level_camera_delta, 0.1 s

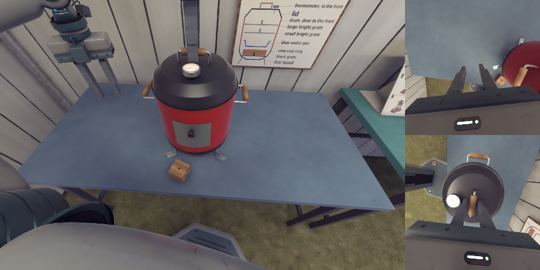R -21 185 403, 0 100 -2, 8 2 100, 32. L -300 320 421, 0 100 0, 97 0 23, 40. Camera 580, 0 79 62, 100 0 0

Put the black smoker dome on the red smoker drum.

R503472499500500500500 L500500500
